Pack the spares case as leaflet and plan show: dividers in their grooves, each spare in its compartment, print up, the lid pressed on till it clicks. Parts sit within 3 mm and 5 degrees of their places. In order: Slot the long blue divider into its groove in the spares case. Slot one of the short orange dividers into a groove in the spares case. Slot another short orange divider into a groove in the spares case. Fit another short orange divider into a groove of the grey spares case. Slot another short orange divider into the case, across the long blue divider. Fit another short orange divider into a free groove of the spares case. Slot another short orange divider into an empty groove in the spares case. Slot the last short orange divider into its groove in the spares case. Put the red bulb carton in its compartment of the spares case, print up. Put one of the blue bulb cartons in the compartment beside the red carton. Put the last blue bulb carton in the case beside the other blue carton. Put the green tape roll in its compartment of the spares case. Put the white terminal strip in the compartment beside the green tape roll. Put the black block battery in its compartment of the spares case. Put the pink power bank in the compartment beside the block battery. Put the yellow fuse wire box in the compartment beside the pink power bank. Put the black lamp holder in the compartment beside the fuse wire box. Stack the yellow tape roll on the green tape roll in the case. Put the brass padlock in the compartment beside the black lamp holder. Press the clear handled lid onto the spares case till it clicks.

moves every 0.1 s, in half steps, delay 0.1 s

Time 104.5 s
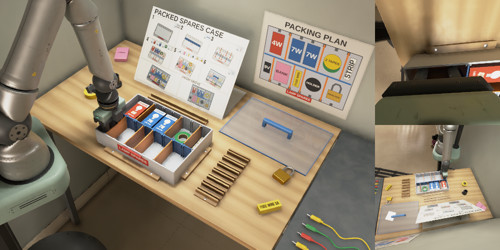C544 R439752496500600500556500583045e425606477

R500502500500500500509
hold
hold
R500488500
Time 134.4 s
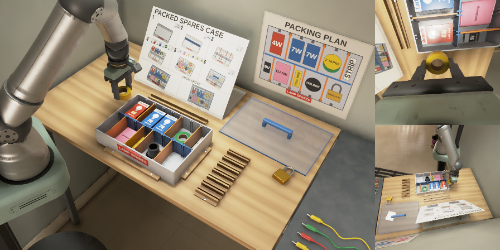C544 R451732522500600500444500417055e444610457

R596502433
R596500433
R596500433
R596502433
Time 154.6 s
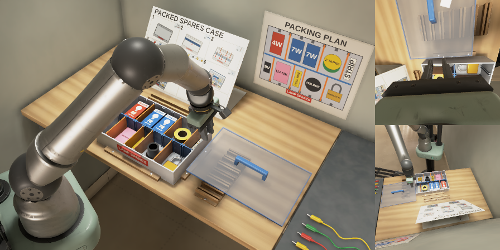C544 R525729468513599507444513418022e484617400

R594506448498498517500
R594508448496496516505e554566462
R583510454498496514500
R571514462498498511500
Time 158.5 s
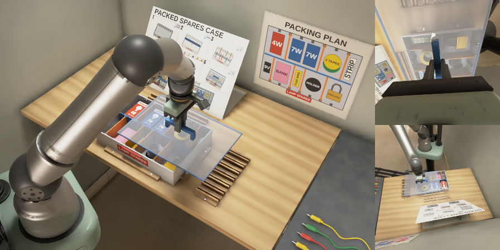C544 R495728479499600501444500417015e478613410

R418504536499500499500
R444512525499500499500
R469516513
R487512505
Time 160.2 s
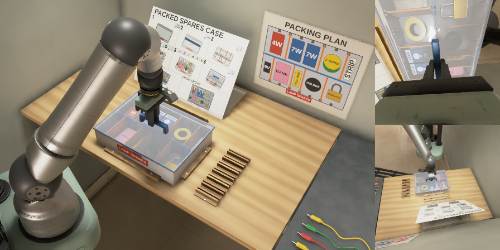C544 R475732487500600500444500417015e472612421

R500510500
R501510499
R501514499
R501520499
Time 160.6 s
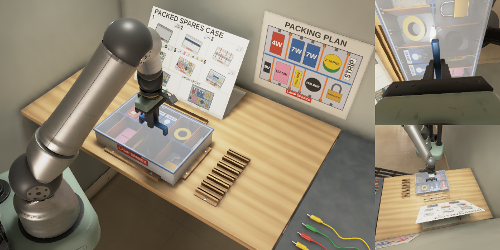C544 R475733488500600500444500417015e473612422

R501526499
hold
R501526499
hold
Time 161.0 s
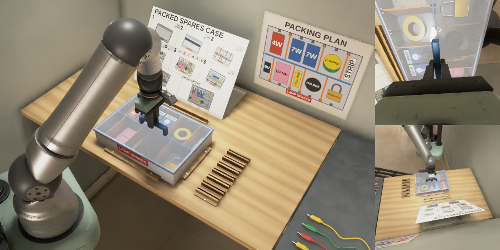C544 R475734488500600500444500417016e473612422

hold
R501514499
R501506499
R501498499
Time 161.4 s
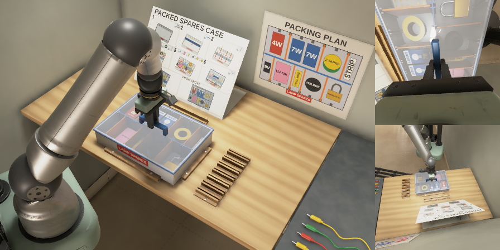C544 R475734488500600500444500417015e473613422

R501492499
hold
R500492500
hold
hold
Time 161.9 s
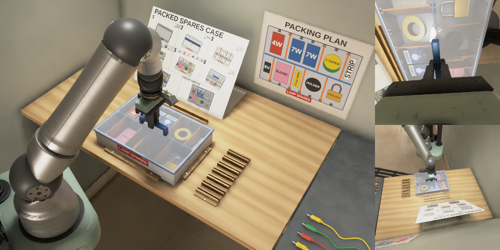C544 R475734487500600500444500417015e472612422

R500494500
R500496500500500500524
R500498500
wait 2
R500498500
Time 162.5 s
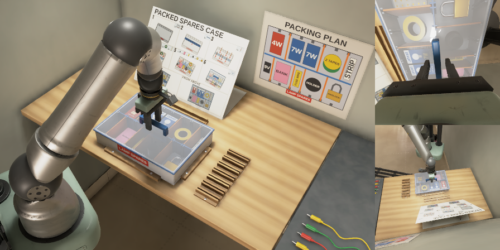C544 R475733488500600500444500417039e472612422

R500482500
R500462500500500500513
R499436499e483476468
R500416500499500501520
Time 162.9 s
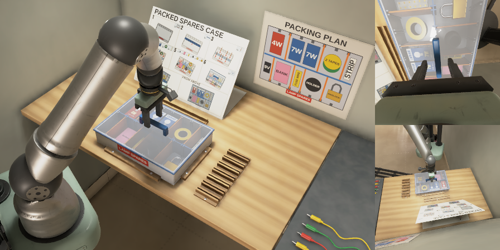C544 R475727488500600500444500417052e471610420

R501410499
R500416500500500500507
R497436500
R500458500
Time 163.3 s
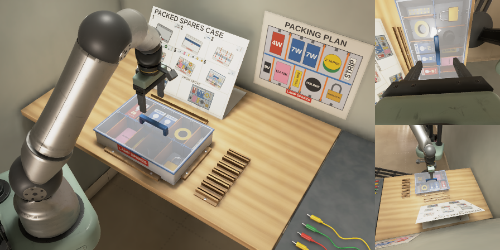C544 R475707487500600500444500417079e462602411

R501480501
hold
hold
hold
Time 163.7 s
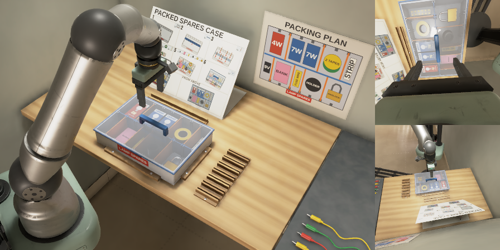C544 R475705488500600500444500417079e461601410

hold
hold
hold
hold
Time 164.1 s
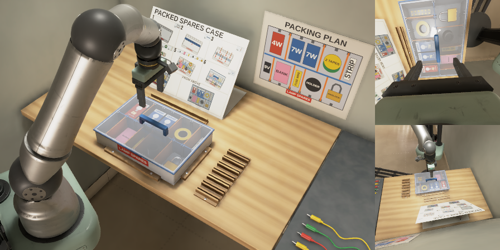C544 R475705488500600500444500417079e461601410

hold
hold
hold
hold
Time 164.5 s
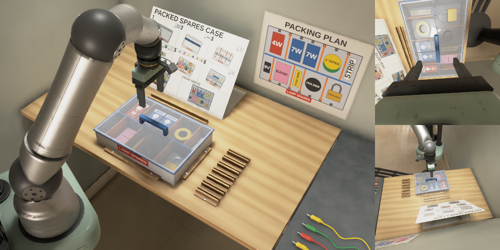C544 R475705488500600500444500417079e461601410

done
